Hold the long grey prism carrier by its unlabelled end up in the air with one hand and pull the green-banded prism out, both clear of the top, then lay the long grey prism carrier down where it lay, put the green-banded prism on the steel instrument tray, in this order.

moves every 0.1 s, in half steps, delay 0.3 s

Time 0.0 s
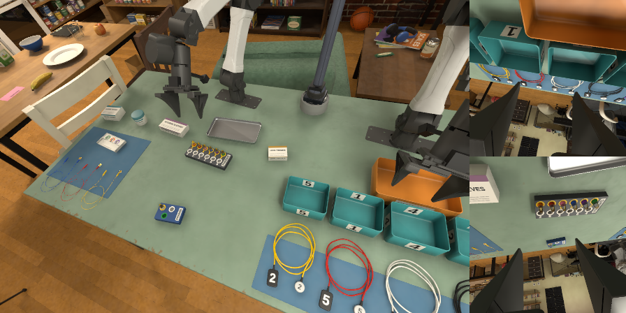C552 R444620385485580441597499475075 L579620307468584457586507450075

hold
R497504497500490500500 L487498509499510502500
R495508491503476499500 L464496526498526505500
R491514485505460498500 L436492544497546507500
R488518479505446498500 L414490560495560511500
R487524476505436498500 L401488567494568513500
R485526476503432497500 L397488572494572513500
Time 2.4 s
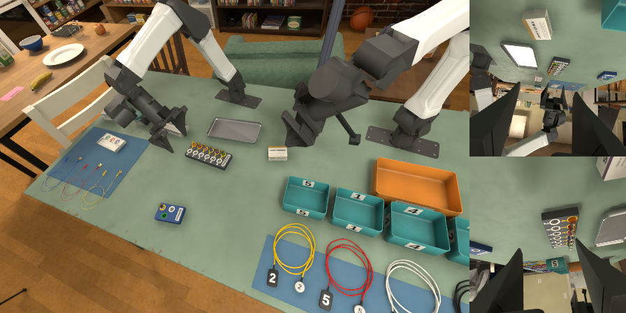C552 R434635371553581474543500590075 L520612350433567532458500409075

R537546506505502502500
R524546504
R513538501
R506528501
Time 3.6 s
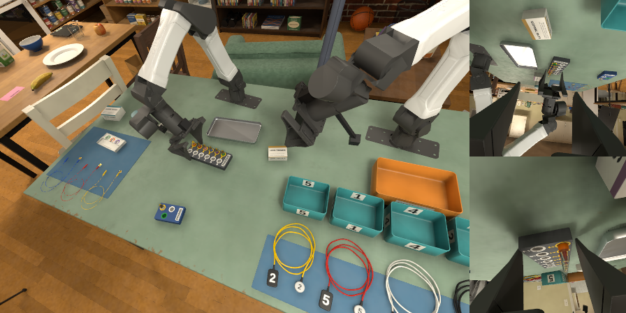C552 R444648372552582477544497590060 L519612350433567532458500409075

R500502500500500500490
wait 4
R502484501 L483500508500502500475
R509462500 L465500515502502501469
R523440497500498500500 L450500523502500501500
R539428496 L442500526502498501487
R557428495 L437500528
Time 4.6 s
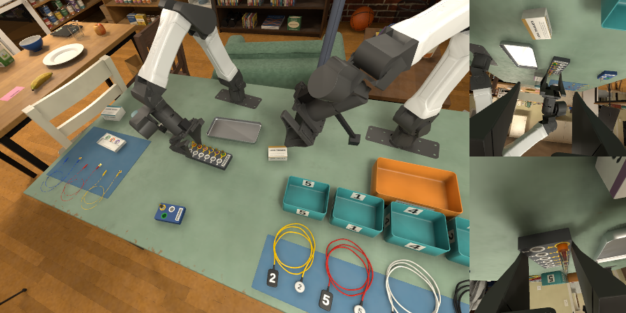C552 R444647372552582477544498590059 L518612351433567532457501410062

R571434493501498498500 L435502527501498498495
R581446491501498498500 L437502527
R584454490 L443504525503500499495
R577464491 L451502522
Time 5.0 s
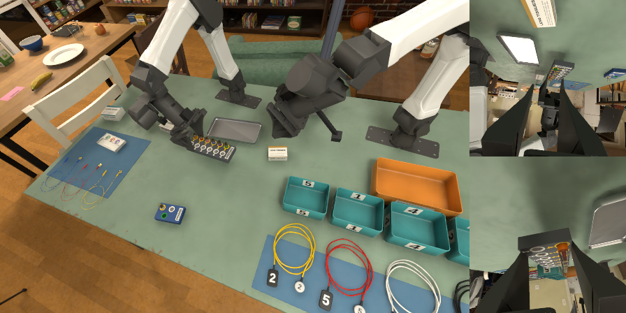C552 R451635371551583478543498590059 L507612356433567533457502410033

R562474493 L461502518
R541484497 L476500509
hold
hold
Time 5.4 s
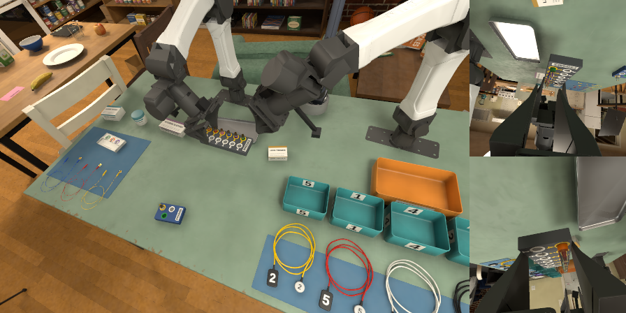C552 R465627370551583479542498591059 L498613360434567534457503410028

R506496496
R506496496497500497500 L496502500
L486512507504498502500
L477522512505496502500
L476532513505496502500
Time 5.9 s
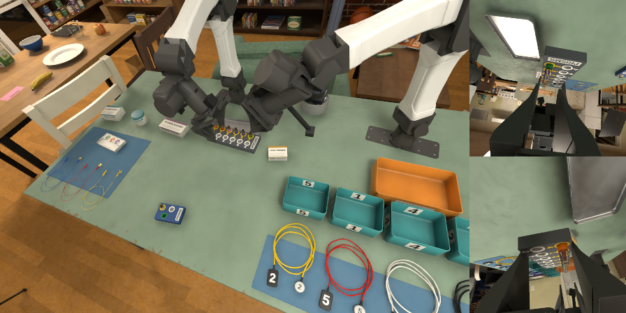C552 R468626370551583479542497591059 L496613361434567534457503410028

L483536512
L490532507
L495524502502500501500
L496520500
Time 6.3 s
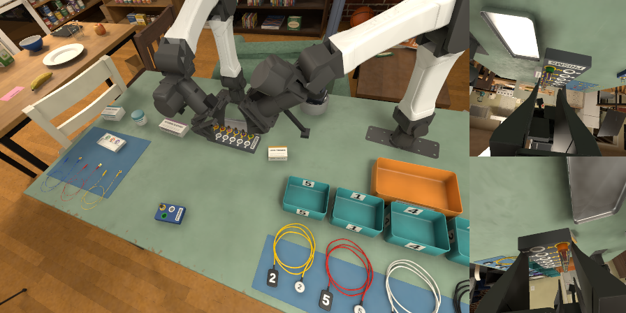C552 R468626370551583479542497591059 L492617363432565535458505409028

L498518504
L499512502
hold
hold
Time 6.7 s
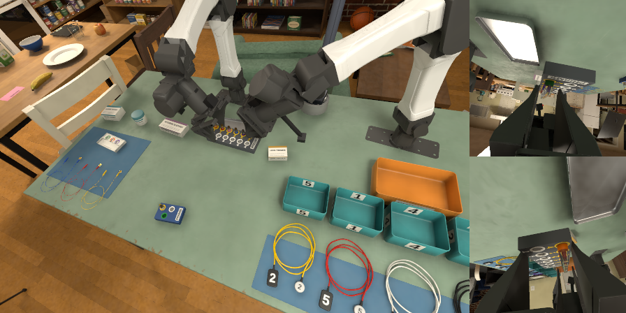C552 R468626370551583479542497591059 L492622364432565535458506409028

L499502502500500500472
hold
hold
hold
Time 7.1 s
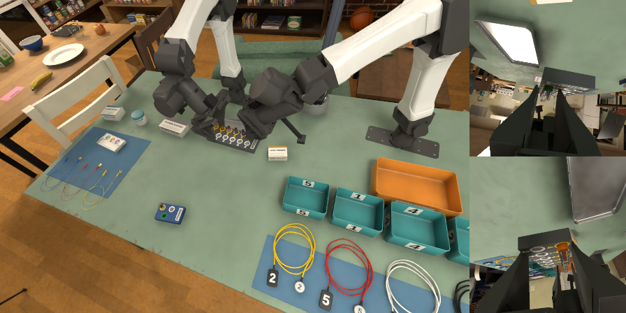C552 R468626370551583479542497591059 L492622364432565535458506409028

hold
R504500495 L498496499
R504502495 L498488499
R503506497 L497480501
R502508496 L496474500
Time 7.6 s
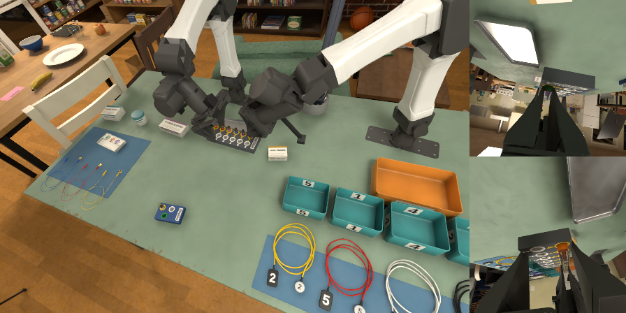C552 R468626370551583479542497591059 L492622364432565535458506409010

R499512497 L494468499
R495512498 L491462500501500507500
R495514498 L491458500
R496514498 L496464500
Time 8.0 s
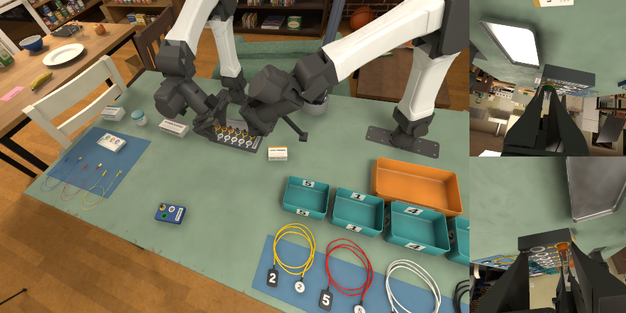C552 R469628370553582479542496591059 L493620364434567535459507409010

R498512499 L499466502
R500510500 L501470503
L502478501
hold
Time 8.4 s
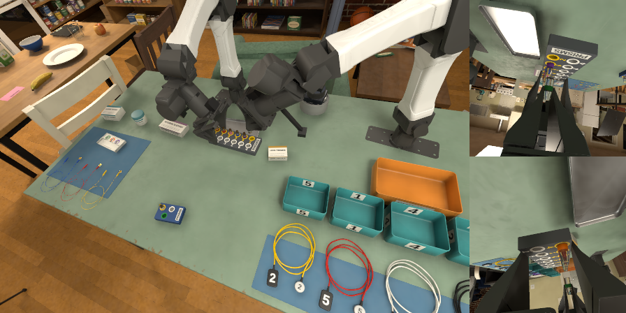C552 R468630370552582478542497591059 L491613363432564535459505409010

hold
hold
R476506500 L495496522500496500500
R450512504 L487498543500494500500
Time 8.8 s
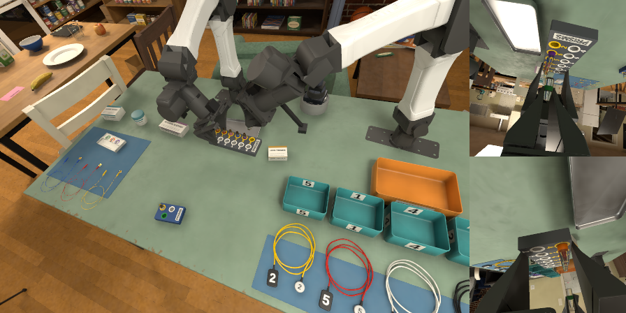C552 R469631370552582479542497591059 L491611363432565535459505409010

R429520507 L479504561500490500500
R422526508498502499500 L474512567498486499500
R422536508 L472530571498484499500
R429544507 L474544567496482498500
R445550506499502497500 L478558558498482499500
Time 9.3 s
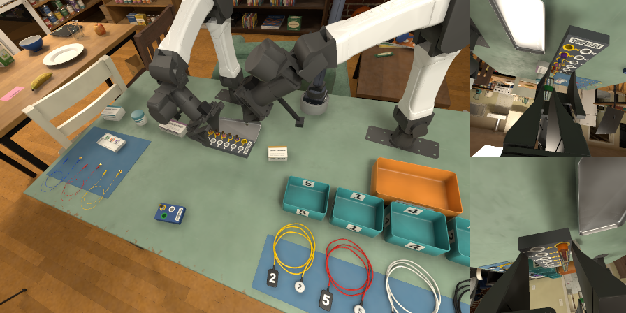C552 R459634371552583478542497591059 L489611371431565532463506407010

R462552502 L481568546498482499500
R478542501 L486574531498482499500
R490530502 L490572522498484499500
R497518501 L495562511498488499500
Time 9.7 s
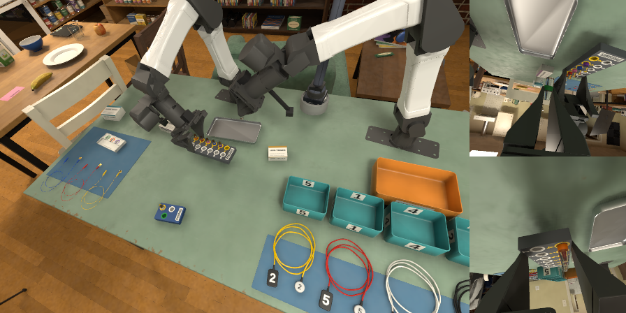C552 R446642372551583478543498590059 L484620383428566523473504404010

R501514498501500498515 L496550505500492500500
L497530501
hold
L498504499500498500500
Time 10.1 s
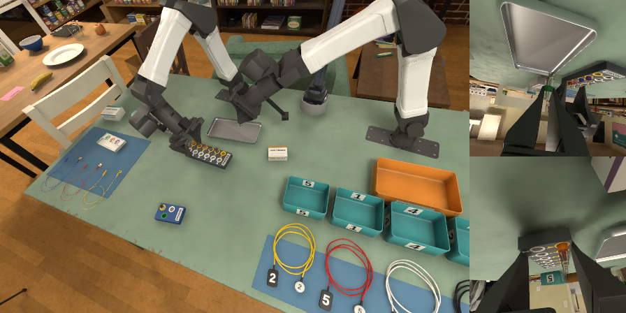C552 R444648372552583477544498590064 L483632387427567516482503402010

hold
hold
hold
R500478500 L501518503
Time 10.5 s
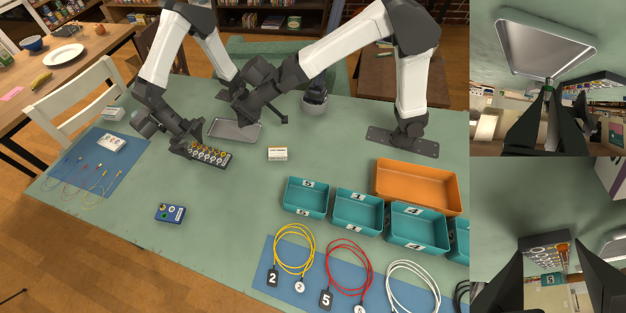C552 R444648372552583478543497590074 L483635387427567515483503402010

R495452502 L503534508
R484426506497502501500 L506540507
R471416511497502503500 L502534505
R459422519 L499524502
R455436521499502502500 L497518501
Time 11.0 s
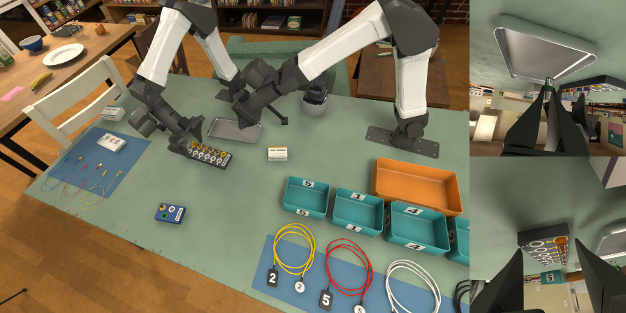C552 R443643373552583478544497590074 L483638388427567515483503401010

R468460516 L499514502500500500500
L500512500500500500523
R496496505 L500508500
hold
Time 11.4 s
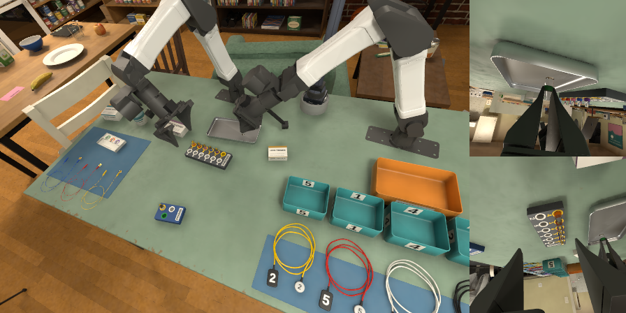C552 R436630375550583475545499589074 L484643388427567515483503401010

hold
hold
hold
L502478501
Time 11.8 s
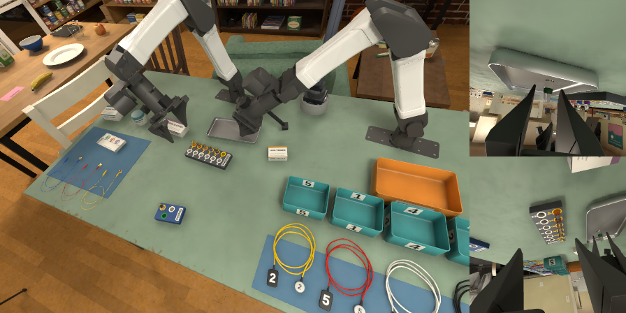C552 R435629376550583475546499589074 L484643388427567515483503401033

L507454499
L517426497
L529414494
L544420491
L551436490
L538462493
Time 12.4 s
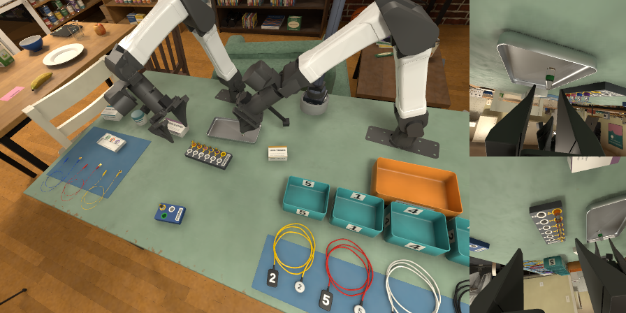C552 R435629376550583475546499589074 L486634388427567515483503402033

hold
hold
hold
hold
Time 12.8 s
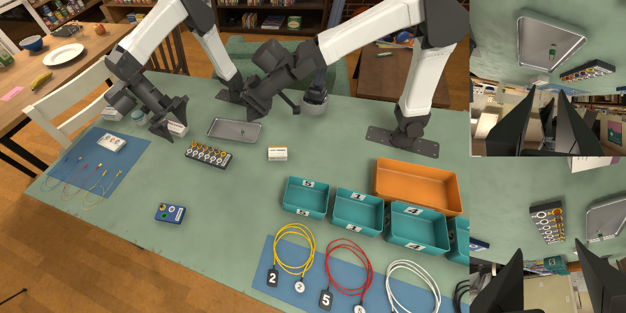C552 R435629376550583475546499589074 L493624386427566515483503402033

hold
hold
hold
hold
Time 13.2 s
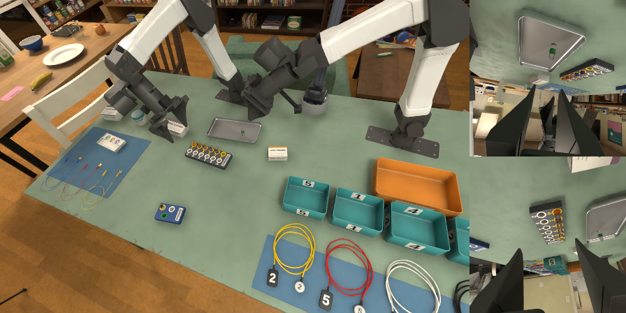C552 R435629376550583475546499589074 L493624386427566515483503402033

hold
hold
hold
hold
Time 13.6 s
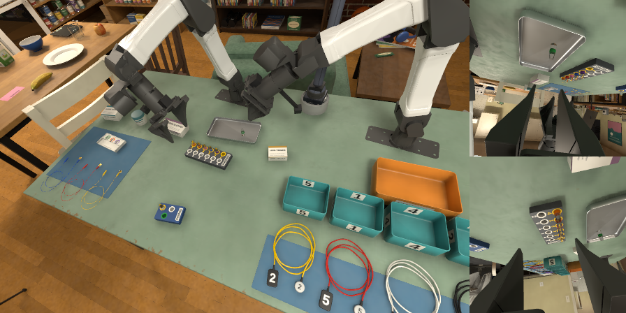C552 R435629376550583475546499589074 L493624386427566515483503402033

hold
hold
hold
hold
hold
hold
hold
hold
hold
hold
hold
hold
hold
hold
hold
hold
hold
hold
hold
hold
hold
hold
hold
hold
hold
hold
hold
hold
hold
hold
hold
hold
hold
hold
L503500499
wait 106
done
